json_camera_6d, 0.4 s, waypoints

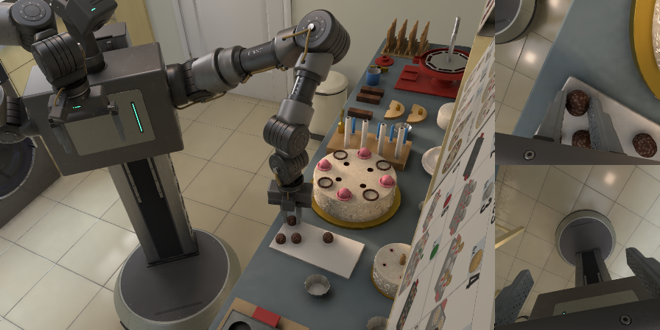R -339 -54 955, 10 74 66, -97 22 -9, 110. L 120 145 1162, 10 74 66, 97 7 -23, 26. Base. Camera 1758, -10 -74 -66
{"right": {"position": [-0.339, -0.054, 0.955], "rotation": [0.217, 0.633, -0.743, -0.971, 0.221, -0.095], "gripper": 0.110}, "left": {"position": [0.120, 0.145, 1.162], "rotation": [0.221, -0.666, 0.712, 0.970, 0.073, -0.233], "gripper": 0.026}, "base": [0.000, 0.000, 0.000]}

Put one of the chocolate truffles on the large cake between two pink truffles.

{"right": {"position": [-0.339, -0.054, 0.955], "rotation": [0.217, 0.633, -0.743, -0.971, 0.221, -0.095], "gripper": 0.110}, "left": {"position": [0.132, 0.086, 1.121], "rotation": [0.219, -0.664, 0.715, 0.970, 0.068, -0.233], "gripper": 0.025}, "base": [0.000, 0.000, -0.001]}
